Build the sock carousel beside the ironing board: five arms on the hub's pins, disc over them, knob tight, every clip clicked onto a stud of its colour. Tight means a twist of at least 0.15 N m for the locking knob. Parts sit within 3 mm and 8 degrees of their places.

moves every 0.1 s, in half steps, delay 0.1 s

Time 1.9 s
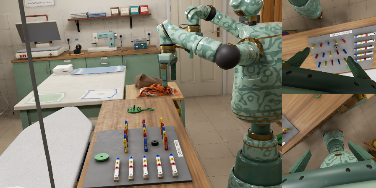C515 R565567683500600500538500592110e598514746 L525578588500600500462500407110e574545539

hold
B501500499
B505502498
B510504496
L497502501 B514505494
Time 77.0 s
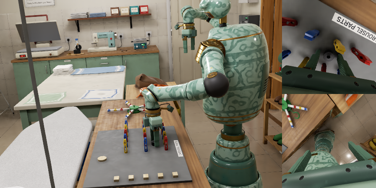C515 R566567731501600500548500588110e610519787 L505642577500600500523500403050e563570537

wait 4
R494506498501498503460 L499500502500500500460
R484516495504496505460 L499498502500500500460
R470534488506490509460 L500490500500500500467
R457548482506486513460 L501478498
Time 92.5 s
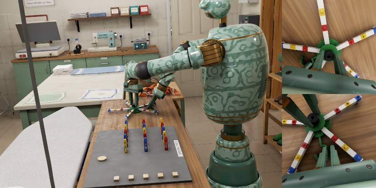C515 R500645709446584499497500600010e566566764 L480637703499600501436499577029e498573633

L504508498497610498500
L502508497497610498500e503510502
L502508497498610499500
L502508497498610499500
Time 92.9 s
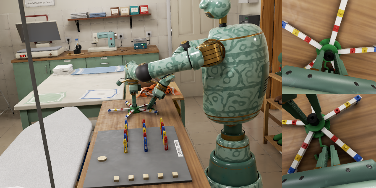C515 R500645710446584499497500600010e566566764 L481637703499600501513499599029e498575632

L502508497497612498500
L502508497497610498500
L502508497497612498500
L502508497497612498500
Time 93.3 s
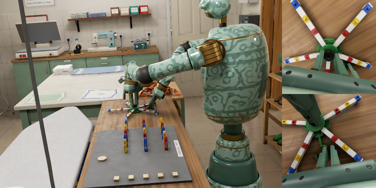C515 R500645710446584499497500600010e566566764 L481637703500600501583500556029e499578633

L502508497498600499500
L500508496498582499500
L500508496498556499500
L500508496498526499500
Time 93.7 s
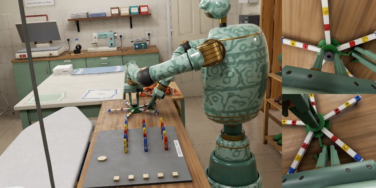C515 R500645710446584499497500600010e566566764 L481637703499600501600501499029e500580633

hold
hold
L500508496498500499513
hold
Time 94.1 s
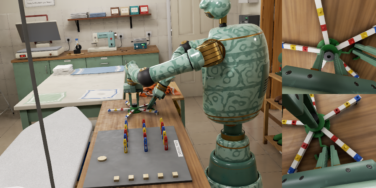C515 R500645710446584499497500600010e566566764 L481637703500600501600500495031e500580633

hold
hold
L502498501500494500500
L502498501500472500500
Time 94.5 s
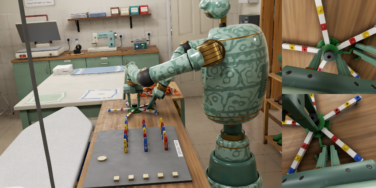C515 R500645709446584499497500600010e565566764 L481638703500600500600500497042e500581633

L502498501501444503500
L503496499501418503500
L503496499502398501500e492482497
L502496501502392501500
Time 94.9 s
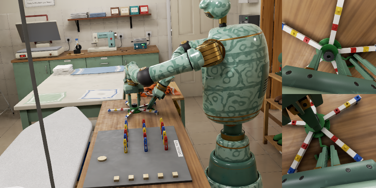C515 R500645709446584499497500600010e566566764 L481638703500600500585500553042e499578632

L502498501500392500500
L502498501500390500500
L502498501502390501500
L500498500501390503500
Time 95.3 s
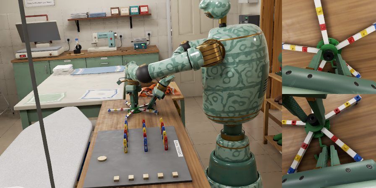C515 R500645710446584499497500600010e565566764 L481638703500600500519500598042e499576633

L500498500501390503500
L500498500502390501500
L501500498500390500500
L501498498500390500500
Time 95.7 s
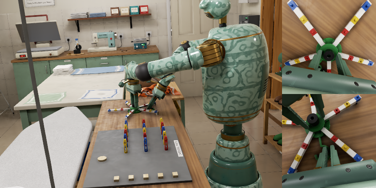C515 R500645710446584499497500600010e565566764 L481638703500600500439500580042e498573633

L502498501502390501500e496480502
L502498501502390501500
L500498500502392501500
L501500498500390500500
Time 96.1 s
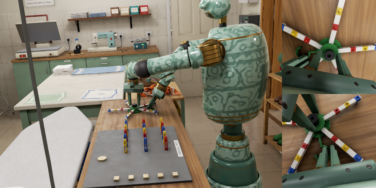C515 R500645710446584499497500600010e566566764 L481638703500600500400500508042e497569633

L500498500500390500500
L502498501502390501500
L502498501502392501500
L501498498502392501500e497478505
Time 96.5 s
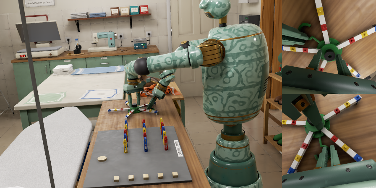C515 R500645709446584499497500600010e566566764 L481637703500600500427500432042e497566634

L501498498500390500500
L500498500502390501500
L500498500502390501500
L503498499502390501500
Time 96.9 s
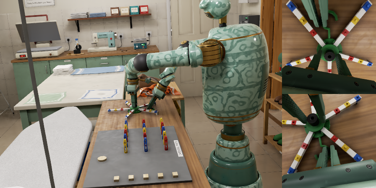C515 R500645710446584499497500600010e566566764 L481638703500600500502500400042e496562635

L500498500502394501500
L500498500500410500500
L500498500500430500500
L502498501502460501500
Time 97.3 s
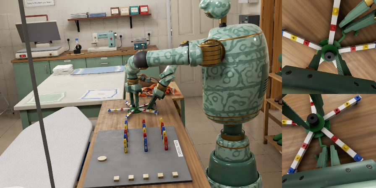C515 R500645710446584499497500600010e566566764 L481637703500600500565500424042e497559636

L503500499
hold
hold
L501498498
L502498497
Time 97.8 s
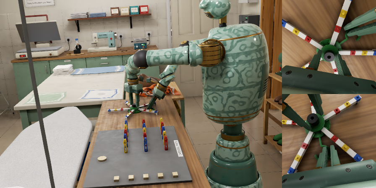C515 R500645710446584499497500600010e566566764 L481638703500600500569501427042e496558636

hold
hold
hold
L501500498500500500483
hold
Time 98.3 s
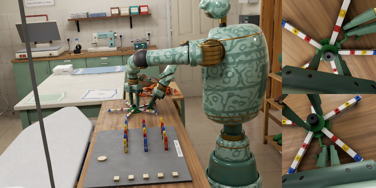C515 R500645710446584499497500600010e566566764 L481637703500600500569501427041e496558635

hold
hold
L500500500498514499494
L500504500498540499500e502504501
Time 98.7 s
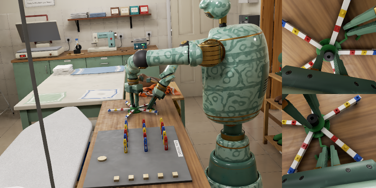C515 R500645709446584499497500600010e566566764 L481638703500600500568500426029e496559636

R501498498500502500500 L498506499500570500500
R498498499 L498506499498594499500
L498506499498606499500
R498500499500502500500 L498506499498610499500
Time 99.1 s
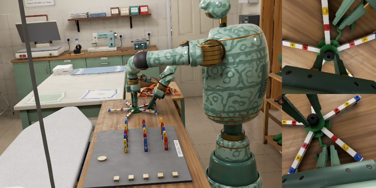C515 R500645709446584499498500600010e565566763 L481638703500600500516500401029e496562635

L498506499498610499500
L498506499498610499500
L500506500498610499500
L500506500498610499500e503514499
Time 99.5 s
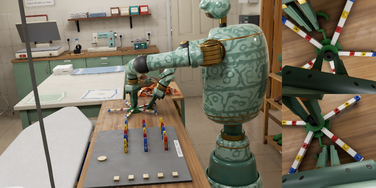C515 R500645709446584500499500600010e565566763 L481637703500600501438500421029e497566633

L500506500498610499500
L500506500498612499500
L503506499498612499500
L503506499498610499500
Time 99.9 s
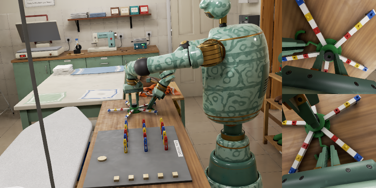C515 R500645709446584500499500600010e565566763 L481637703500600500400500493029e497569633

L503506499498612499500
L503506499498610499500
L503508499498610499500
L503508499498612499500
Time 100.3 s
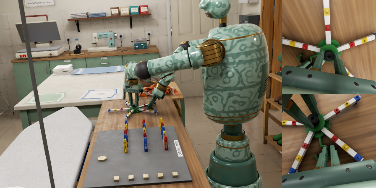C515 R500645709446584500499500600010e565566763 L480637703499600500428499569029e498573633

L504508498498612496500
L504508498497612498500e503510502
L504508498498610499500
L504508498498610499500
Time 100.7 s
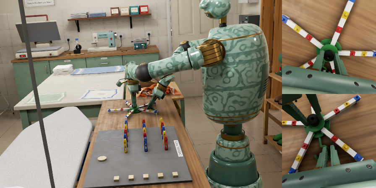C515 R500645709446584500499500600010e565566763 L480637703499600501503499600029e498575632

L504508498497612498500
L504508498497612498500
L502508497497612498500
L502508497498610499500
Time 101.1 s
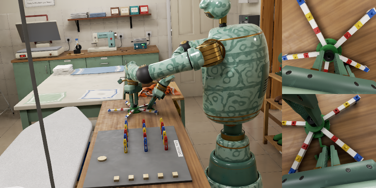C515 R500645709446584500499500600010e565566763 L481637703499600501576500565029e499578633

L502508497498600499500
L502508497498584499500
L501508498498556499500
L501508498498526499500
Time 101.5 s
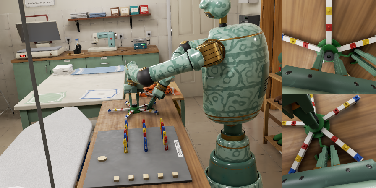C515 R500645709446584500499500600010e565566763 L481637703499600501600501502029e500580633

hold
hold
L499508497498500499513
hold
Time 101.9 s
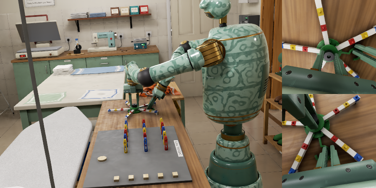C515 R500645709446584500499500600010e565566763 L481638703499600501600501496029e500580633

L501506498
hold
L503498499500496500500
R500500500 L500498500502472501500
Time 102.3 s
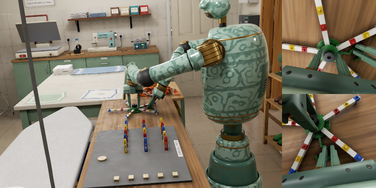C515 R500645709446584500499500600010e565566763 L481639703500600500600500496042e500581633

L500496500502444501500
L502496501500418500500
L502496501500400500500e494482501
L502496501501392503500
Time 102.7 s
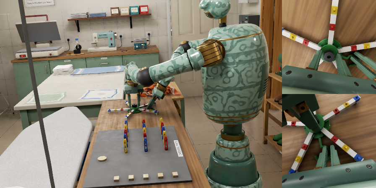C515 R500645709446584500499500600010e565566763 L481638703500600500590500543042e500578633

L500496500501388503500
L501496498502390501500
L503498499502392501500
L502500501502390501500
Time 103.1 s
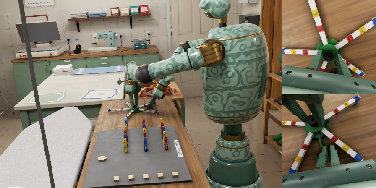C515 R500645709446584500499500600010e565566763 L481638703500600500529500596042e499576632

L500498500500390500500
L500498500500390500500
L502500501501390503500
L502498501501390503500e496478500
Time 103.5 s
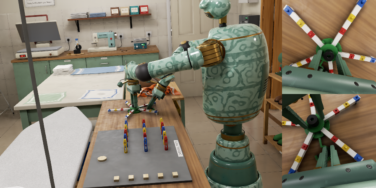C515 R500645709446584500499500600010e565566763 L481638703500600500448500586042e498573633

L501498498502390501500
L501498498500390500500
L500498500500390500500
L500498500502390501500
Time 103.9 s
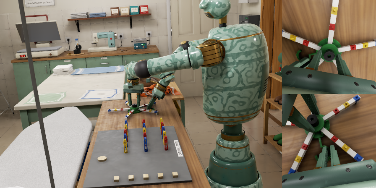C515 R500645709446584500499500600010e565566763 L481638703500600500402500519042e497569633

L500498500502390501500
L501500498502390501500
L502498501502392501500
L502498501502392501500e498478506
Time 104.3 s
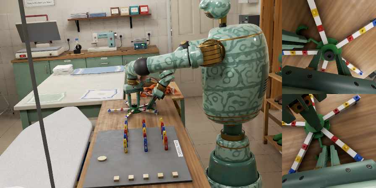C515 R500645709446584500499500600010e565566763 L481638703499600500420500439042e497566634

L501498498500390500500
L501498498502388501500
L502498501502390501500
L502498501502392501500
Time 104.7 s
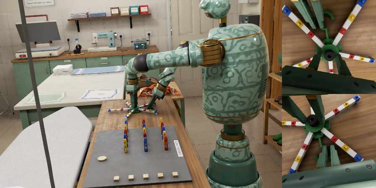C515 R500645709446584500499500600010e565566763 L481638703499600500491500400042e496562635

L500498500502394501500
L500498500502408501500
L500498500500430500500e501482506
L500498500500462500500
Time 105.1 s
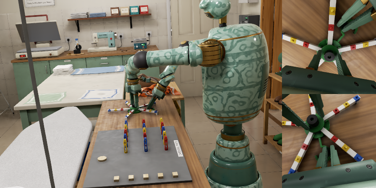C515 R500645709446584500499500600010e565566763 L481638703500600500560500420042e497558636

L503500499500486500500
hold
hold
L499498497
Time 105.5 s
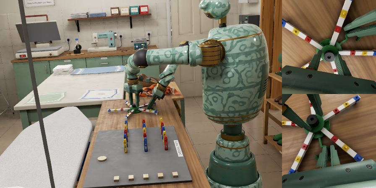C515 R500645709446584500499500600010e565566763 L481638703500600500569500428042e497558637

L500498496
hold
L501500498
hold
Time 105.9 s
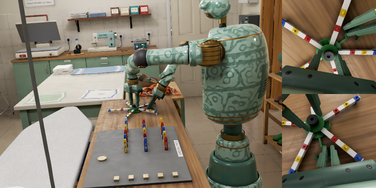C515 R500645709446584500499500600010e565566763 L481638703500600500569500428042e496557636

hold
L500498500500500500483
hold
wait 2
L501500498500506500494
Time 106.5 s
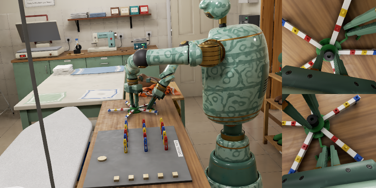C515 R500645709446584500499500600010e565566763 L481638703500600500569500428029e496558636

L501502498500528500500
L500504500500556500500
R498498499500502500500 L500506500500582500500
L500506500500600500500
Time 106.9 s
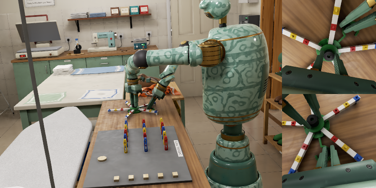C515 R500645709446584500499500600010e565566763 L481638703500600500545500411029e496560635

L500506500498610499500
R500500500 L498506499498612499500
L498506499498610499500
R500500500500502500500 L501506498498610499500
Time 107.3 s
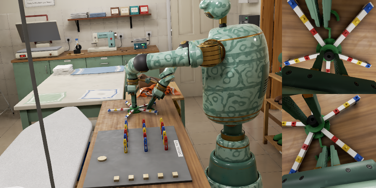C515 R500645709446584500500500600010e565566763 L481638703499600501465500406029e496565634

L501506498498610499500e502514501
L501506498497612498500
L501506498497612498500
L501506498498610499500
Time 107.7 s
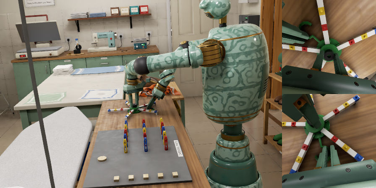C515 R500645709446584501501500600010e565566763 L481638703500600500407500463029e497568633

L501506498498612499500
L501506498498612499500
L501506498498610499500
L501506498498612499500
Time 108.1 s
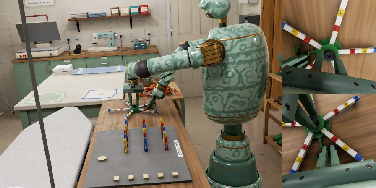C515 R500645709446584501501500600010e565566763 L481638703500600501410499543029e497571633

L501506498498612499500
L501508498498612499500
L501508498498610499500e503510499
L501508498497610498500
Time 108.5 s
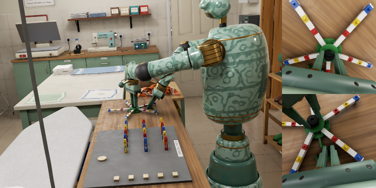C515 R500645709446584501501500600010e565566763 L481638703499600501472499596029e498574632

L501508498497612498500
L501508498498610499500
L501508498498610499500
L502508497498610499500
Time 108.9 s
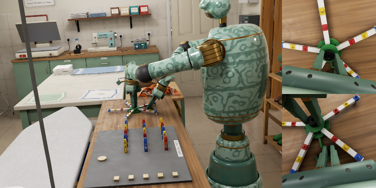C515 R500645709446584501501500600010e565566763 L481638703499600501552500585029e499577633

L502508497498612499500
L502508497497608498500
L502508497497594498500
L501508498498572499500
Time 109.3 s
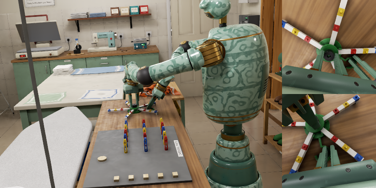C515 R500645709446584501501500600010e565566763 L481638703499600500598501521029e500580633

L501508498498540499500
hold
hold
L502508497501500498513
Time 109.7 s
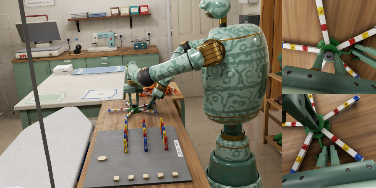C515 R500645709446584501501500600010e565566763 L481638703499600500600501496029e500580633

hold
L501506498498500499500
hold
L502498501500496500500
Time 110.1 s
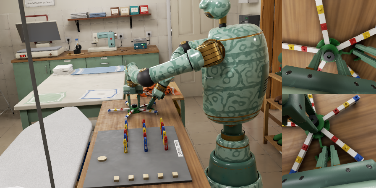C515 R500645709446584501501500600010e565566763 L481639703500600500600500496042e500581633

L501498498502470501500
L500498500502440501500
L500496500500414500500
L502496501499394502500e493480503
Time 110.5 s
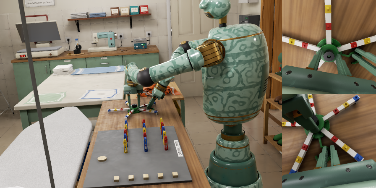C515 R500645709446584501501500600010e565566763 L481639703500600501596500527042e500580633

L502496501501386503500
L502496501502384501500
L500496500502384501500
L500498500502384501500
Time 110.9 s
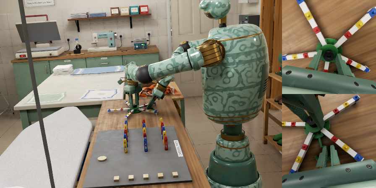C515 R500645709446584501501500600010e565566763 L481638703500600500542500591042e498576633

L502498501502386501500
L500498500499384502500
L501500498500384500500
L502498501502384501500
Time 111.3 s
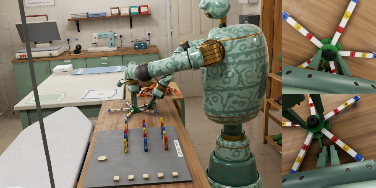C515 R500645709446584501501500600010e565566763 L481638703500600500457500590042e498573633

L500498500502384501500e496478502
L500498500500386500500
L500498500500384500500
L503500499502384501500
